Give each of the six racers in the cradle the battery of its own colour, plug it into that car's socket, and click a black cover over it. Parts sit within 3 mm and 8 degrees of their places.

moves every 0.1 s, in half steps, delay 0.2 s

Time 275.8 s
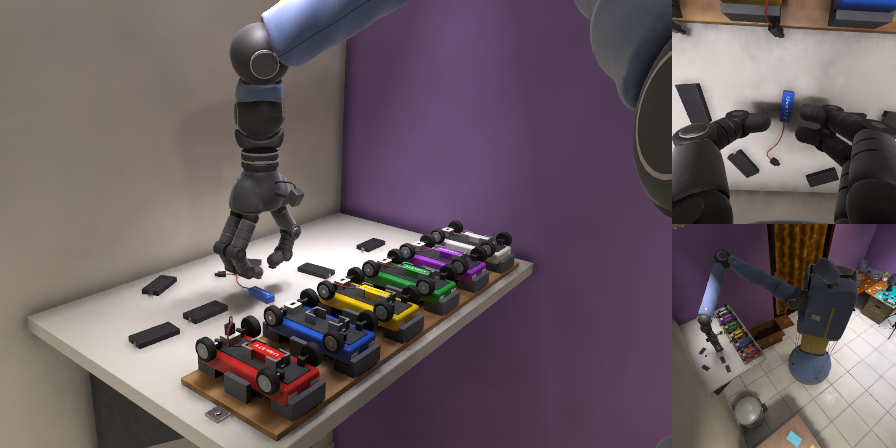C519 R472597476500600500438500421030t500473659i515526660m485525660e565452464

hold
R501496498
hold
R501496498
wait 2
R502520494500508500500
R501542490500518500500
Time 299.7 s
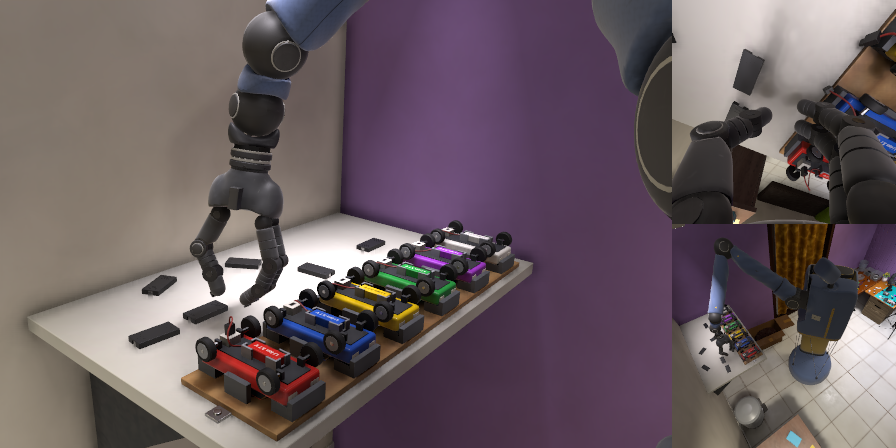C519 R467592447489598485594506467031t500473676i515526678m485526678e557429450

R507498511500566487500
R507498511502566488500
R511500512502566488500
R511500512500566487500e498518512
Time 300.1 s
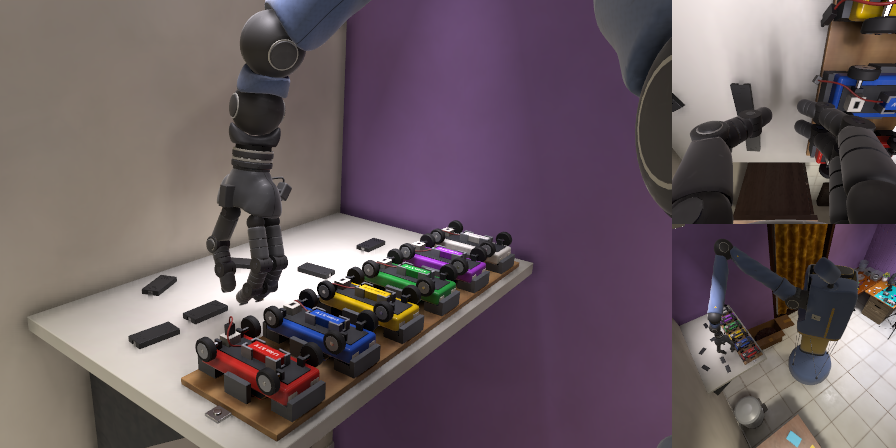C519 R468593450491599489563497423031t500473676i515526678m485526678e559432452

R509498513501566490500
R507498512503568490500
R507500511503566490500
R510500509503566490500
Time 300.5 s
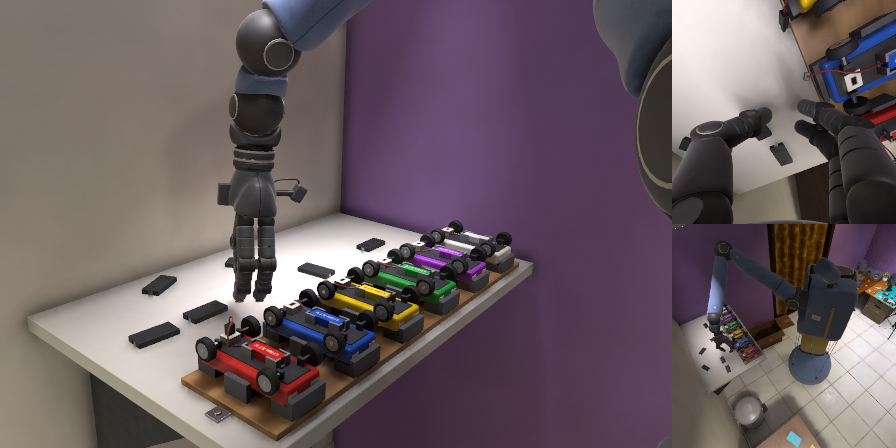C519 R470593453494600493524494403031t500473676i515526678m485526678e560435455

R509500511502566492500e497518511
R509498511504568493500
R509498511504568493500
R507500511504562493500
